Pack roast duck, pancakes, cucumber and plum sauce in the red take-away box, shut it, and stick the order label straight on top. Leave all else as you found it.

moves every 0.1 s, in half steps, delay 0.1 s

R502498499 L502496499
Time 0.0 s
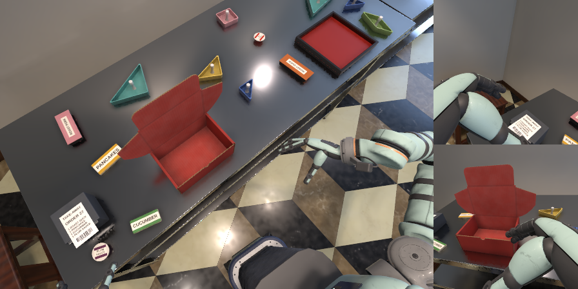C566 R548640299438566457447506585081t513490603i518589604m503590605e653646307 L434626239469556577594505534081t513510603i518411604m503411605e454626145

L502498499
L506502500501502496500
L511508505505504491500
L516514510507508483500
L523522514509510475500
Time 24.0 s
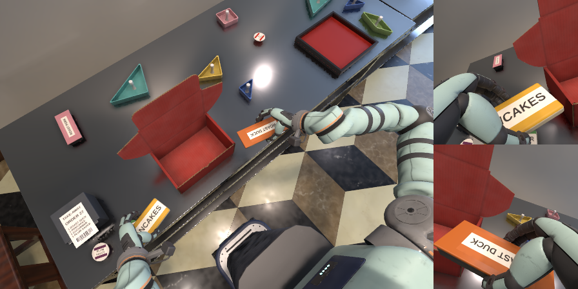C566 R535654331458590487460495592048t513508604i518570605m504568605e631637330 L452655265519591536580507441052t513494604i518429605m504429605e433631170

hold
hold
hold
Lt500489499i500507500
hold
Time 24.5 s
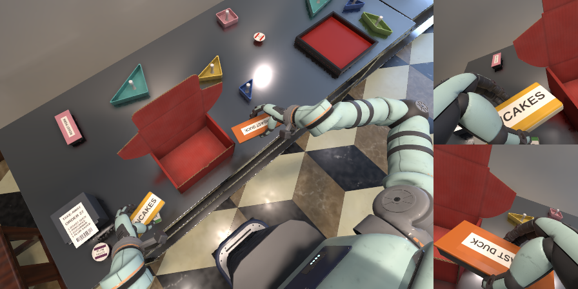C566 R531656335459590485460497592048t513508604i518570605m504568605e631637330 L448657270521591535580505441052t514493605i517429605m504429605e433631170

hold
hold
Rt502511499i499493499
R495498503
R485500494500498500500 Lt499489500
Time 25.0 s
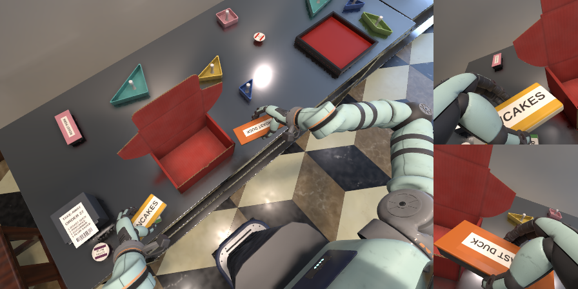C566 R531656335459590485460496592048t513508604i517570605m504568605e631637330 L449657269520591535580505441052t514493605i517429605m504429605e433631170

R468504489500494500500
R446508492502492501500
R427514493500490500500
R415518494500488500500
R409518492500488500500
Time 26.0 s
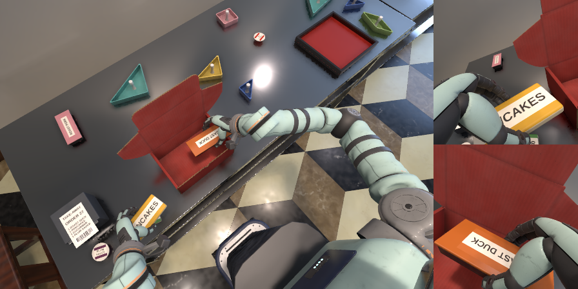C566 R491666331463590478443497582048t513508605i517570605m503568605e594650333 L449656268520591535580505441052t513493605i517429605m504429605e433631170

R433512494500490500500
R450508495499494502500
R468504497501496502500
R486500498
hold
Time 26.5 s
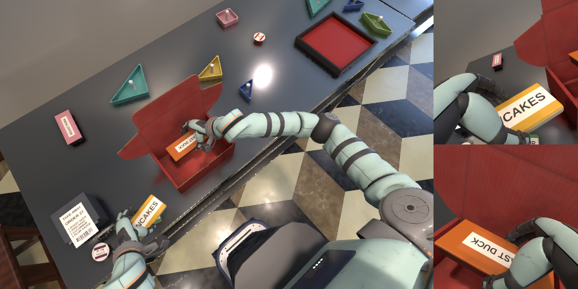C566 R476669330464590475438497578048t512508605i517570605m503568605e579651330 L449656268520591535580505441052t513493605i517429605m504429605e433631170

hold
hold
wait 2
R504498501
hold
R506496500
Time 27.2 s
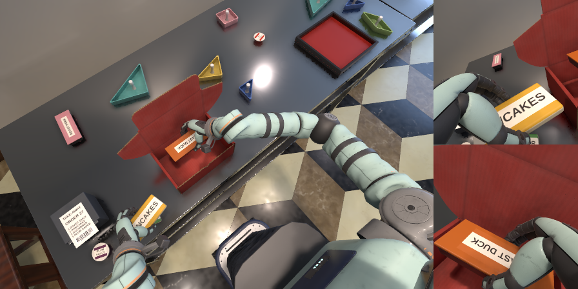C566 R476669330464590475438497578048t512508605i517570605m503568605e579651330 L449656268520591535580505441052t513493605i517429605m504429605e433631170

hold
hold
R502498501
R499512502
R499532504
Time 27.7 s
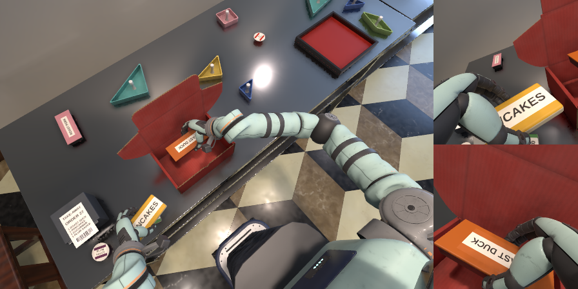C566 R476671330464590475438497578048t512508605i517570605m503568605e579652330 L449656268520591535580505441052t513493605i517429605m504429605e433631170

R499550504
R501564502
R502570501
R502570499
R504564499
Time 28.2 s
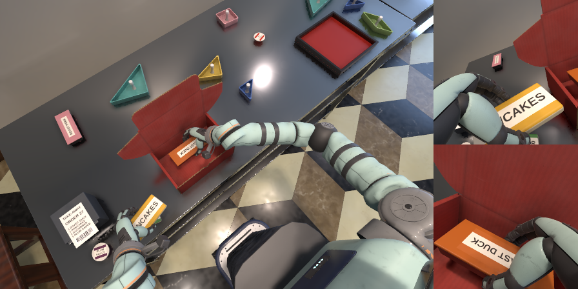C566 R475687331464590475438497578048t512508605i517570605m503568605e580659326 L449656268520591535580505441052t513493605i517429605m504429605e433631170

R504554499
R502540499
R502526499
R504510499
hold
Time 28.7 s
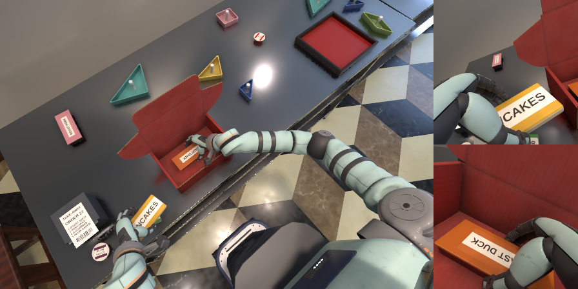C566 R475699331464590475438496578048t512508605i517569605m503568605e581665322 L449656268520591535580505441052t513493605i517429605m504429605e433631170

hold
R502498499
R502500499t500508500i501495500m500497500
Rt500503500i500498500m500499500
Rt500499500i500501500m500501500
Rt500499500i499501500m500501500
Rt500498500i500502500m500502500
Rt500497500i500502500m500503500
Rt500494500i500506500m500509500
Rt500492500i500508500m500513500
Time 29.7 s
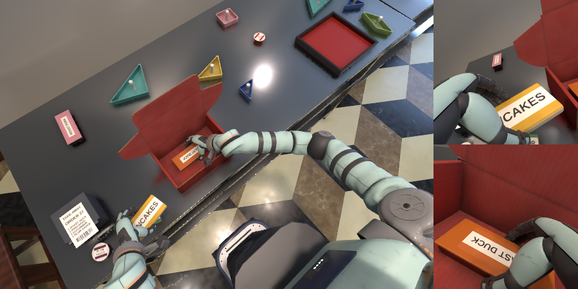C566 R476699331464590475438496578053t512505605i517572605m504570605e581665322 L449656268520591535580505441052t513493605i517429605m504429605e433631170

Rt500494500m500514500
Rm500510500
R502494501i501501500m499506499 L504496501
R502476501 L509500513500502500500
R502454499m500497500 L516502527500504500500
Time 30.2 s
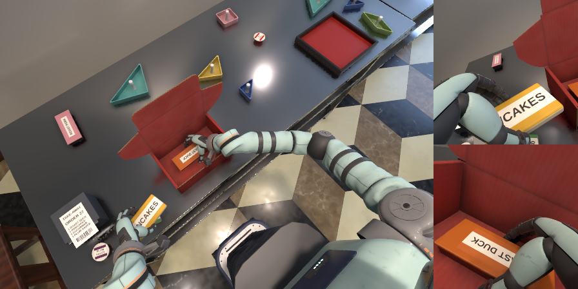C566 R475699331464590475438497578072t512498605i518580605m503586605e581665322 L449656269520591535580505441052t513493605i517429605m504429605e433631170

R502434499m500495501 L522506543500504500500
R502416501 L527508555500506500500
R506404502m500497500 L532510565500508500500
R512400501497500503500 L535512571502510501500
R542418505494504509500m500499500 L536512576502510501500
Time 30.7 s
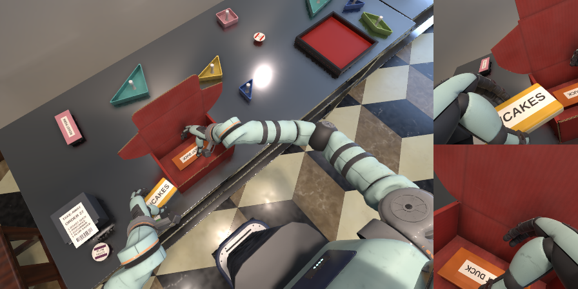C566 R476675331463589475438496578069t512498605i518580605m503580605e580656328 L456660286523591534576505435052t513493605i517429605m504429605e432640190

R577442508490508516500 L538512574500508500500
R597460508487512519500e603502511 L540512575501508502500
R605470510484512521500e615504502 L539512577501510502500
R605474510484512523500e619508490 L536512576502510501500
R605478510484512521500e619506480 L534514573502510499500
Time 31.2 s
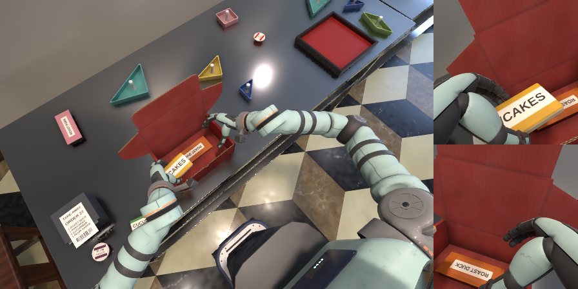C566 R497665333447579470446496584069t512498605i518580605m503580605e601655330 L465664305525592531570505429052t513493605i517429605m504429605e436645208

R603478509484512521500 L532512573502508501500
R600476506484512521500 L531512570502508501500
R594480507485510519500 L529510562500508500500
R583482506487510517500 L523508552502506501500
R564486503490508514500 L517504538502504499500
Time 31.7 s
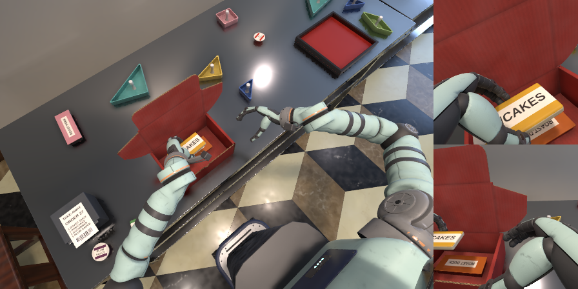C566 R524658336430563467456499590069t512498605i518580605m503580605e633654322 L474668324528592529564505423052t513493605i517429605m504429605e445647226

R541490501494504509500 L510504523502504499500
R519492499497502505500 L503500511
L498498501
hold
hold
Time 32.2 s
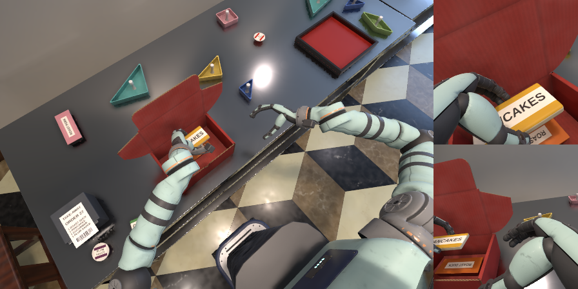C566 R532657337425557466459500591069t512498605i518580605m503580605e644651316 L476670329529591529562505422052t513493605i517429605m504429605e448648231

hold
hold
hold
R500498494 L500496494
hold
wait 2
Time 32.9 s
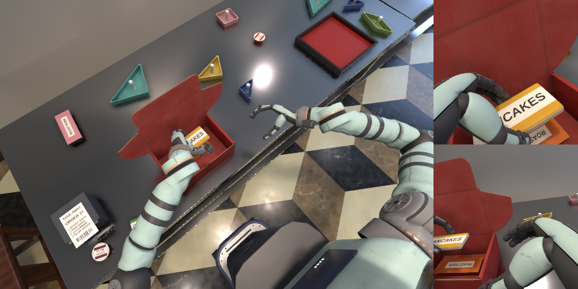C566 R532657336425557466459500591069t512498605i518580605m503580605e644652316 L476669329529591529562505422052t513493605i517429605m504429605e448648231

hold
L498516501
L495538505
L493558502
L496570499
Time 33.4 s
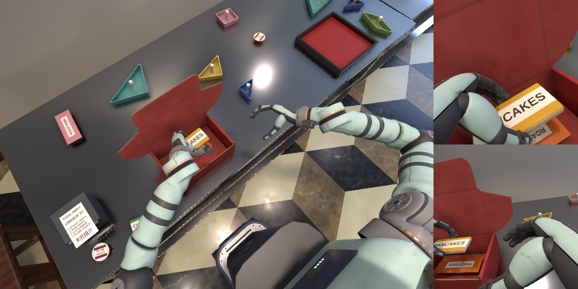C566 R532657336425557466459500591069t512498605i518580605m503580605e644652316 L476676330529591529562505422052t513493605i517429605m504429605e449650231

L499572498
L499564496
L499548496
L501532496
L501514496
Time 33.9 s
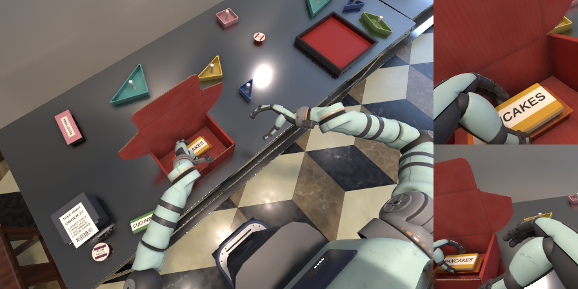C566 R532657336425557466459500591069t512498605i518580605m503580605e644652316 L475693330529591529562505422052t513493605i517429605m504429605e453659228

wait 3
Lt500495500i500503500m500502500
Lt499500500i499500500m500501500
Lt500501500i500499500m500499500
Lt500502500i500498500m500498500
Lt500502500i500498500m500497500
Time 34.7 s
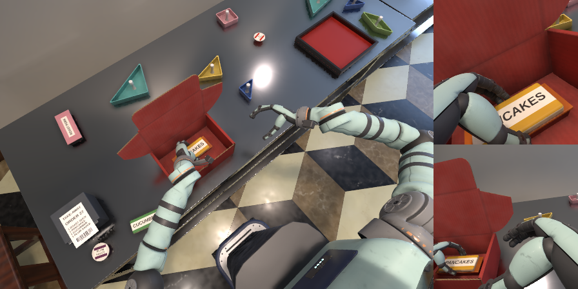C566 R532657336425557466459500591069t512498605i518580605m503580605e644652316 L475694330529591529562505422054t513495605i517428605m504428605e453660228

Lt500503500i500497500m500497500
Lt500505500i500494500m500494500
hold
hold
hold
L499486498
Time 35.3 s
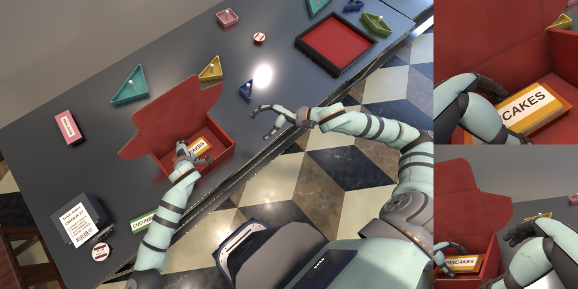C566 R532657336425557466459500591069t512498605i518580605m503580605e644652316 L475694330529591529562505422066t513500605i517421605m504421605e453660228

L499466498
L501442498
L501420498e482460514
L491412487
L477420469500502500500
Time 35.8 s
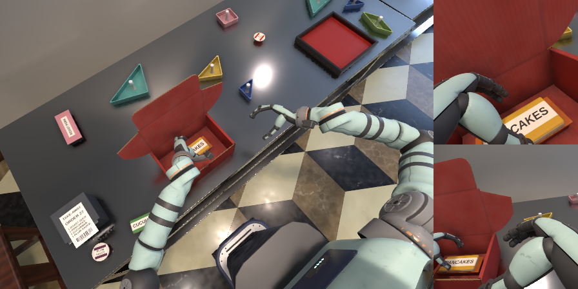C566 R532657336425557466459500591069t512498605i518580605m503580605e644652316 L475683330529591529562505422067t513501605i517421605m504421605e451654229

L460448448500506500500
L445484427500506500500
L435506416500506500500
L434514414498508499500
L434516416498508499500
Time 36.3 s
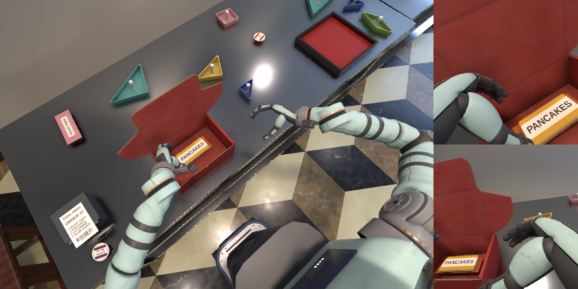C566 R531657336425557466459500591069t512498605i518580605m503580605e644652316 L463673316530591528559506420067t513501605i517421605m504421605e440650215

L435516416500508500500
L438516415500508500500
L438516415500508500500
L438518413500508500500
L440518414500508500500
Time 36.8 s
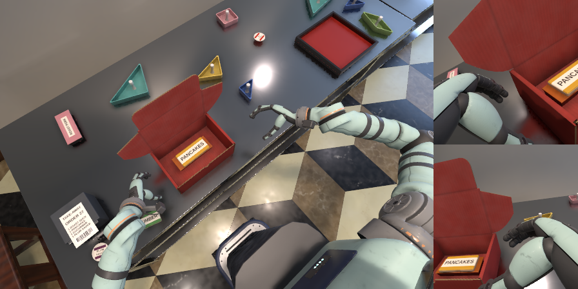C566 R531657336425557466459500591069t512498605i518580605m503580605e644652316 L446678293531591526553506415067t513501605i517421605m504421605e434647188

L442518414500510500500
L445520413498510499500
L448520416498510499500
L452518423500510500500
L461514436500508500500
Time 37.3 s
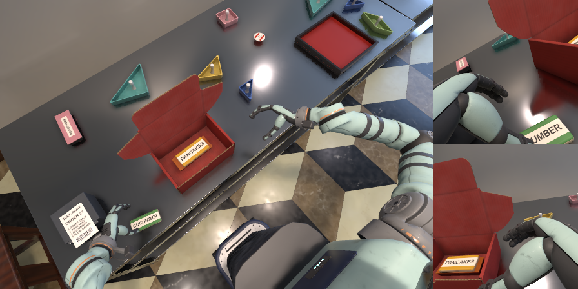C566 R531657336425557466459500591069t512498605i518580605m503580605e644652316 L430684269534591523545506411067t513501605i517421605m504421605e436639165

L474512452500506500500
L485506471
L495500488
hold
hold
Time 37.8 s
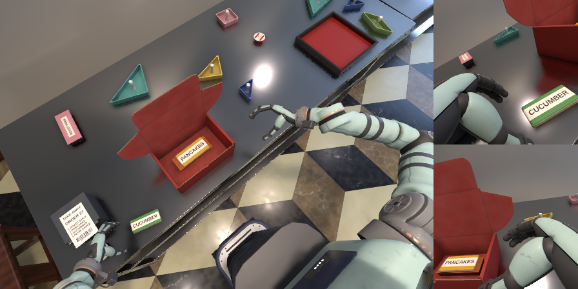C566 R531657336425557466459500591069t512498605i518580605m503580605e644652316 L423687258535591522541506409067t513501605i517421605m504421605e438637158

hold
hold
L502498501
hold
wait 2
L514506510t500501500
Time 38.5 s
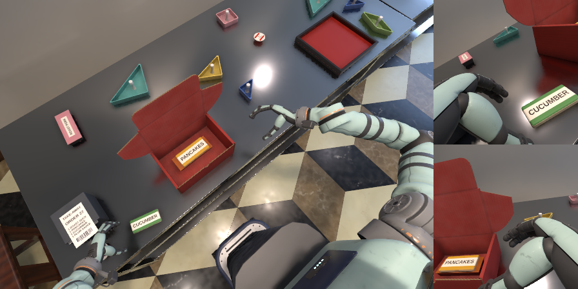C566 R531657336425557466459500591069t512498605i518580605m503580605e644652316 L423687258535591522541506409067t513501605i517421605m504421605e438637158

L527514522500502500500t500496500i500503500m500502500
L533518532t500499500i501502500
L534522534m500501500
L537524533t500495500i500504500m500503500
L535526530t499500500i500501500m500501500
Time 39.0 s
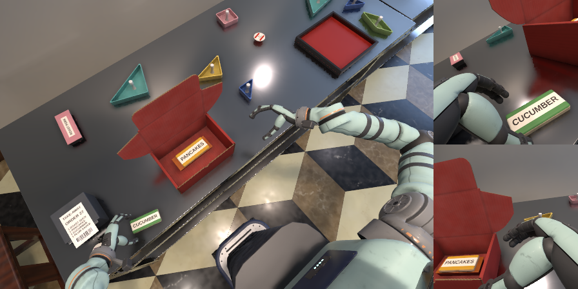C566 R531657336425557466459500591069t512498605i518580605m503580605e644652316 L430692265535591521541506409064t513499605i518423605m504422605e437642163

L527526522t500496500i500503500m500502500
L519526513t500502500i500498500m500499500
L513526506
L510522503
L506512500
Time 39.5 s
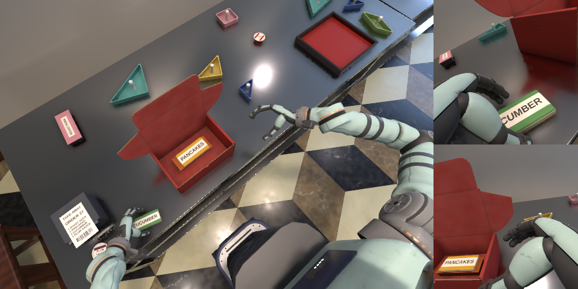C566 R531657336425557466459500591069t512498605i518580605m503580605e644652316 L436700270535591521541506409062t513498605i518423605m504423605e438649167

hold
Lt499501500
Lt499497500i500503500m500502500
Lt500492500i500506500m500504500
R501496498 Lt500490500i500507500
L502502499t500489500i500506500m500505500
L502500499t499490500i500506500m500506500
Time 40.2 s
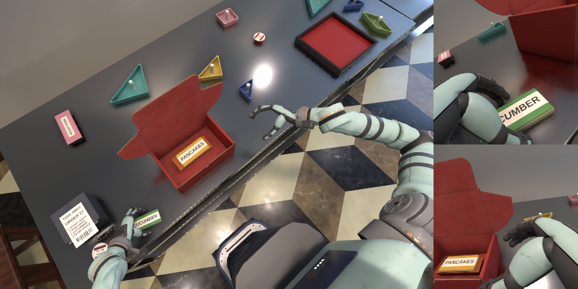C566 R531657336425557466459500591069t512498605i518580605m503580605e644652316 L436701270535591521540505409057t514496605i518428605m504424605e438650168

L501494498t499491500i500506500m500507500
L501478498t499491499i500506500m499508500
L502458501t500491498i500507499m499507499
L509436506t501491498i500509499m500506499
L516420519500498500500t501490499
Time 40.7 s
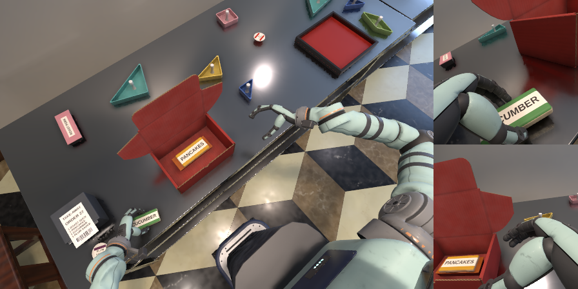C566 R531657336425557466459500591069t512498605i518580605m503580605e644652316 L436697271535591521541506409041t513487605i518433606m503432605e438647167

L527416536500496500500t501490499m500505500
L538418552500494500500
L547426564500492500500m500504500
L551438572500490500500
L558458578502490501500
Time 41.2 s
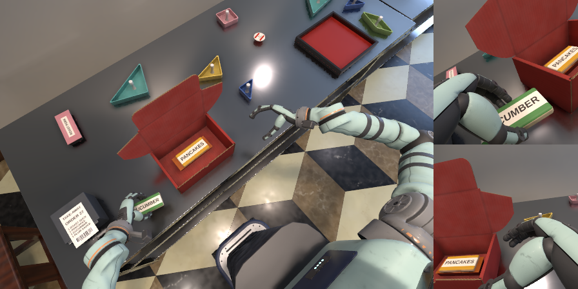C566 R531657336425557467459500591069t512498605i518580605m503580605e644652316 L444676282534591523545505411041t513488605i518435605m503434605e433641177

L561474581502490501500
L563484583500488500500
L564492586500488500500
L564496586502488501500
L562496585502488501500
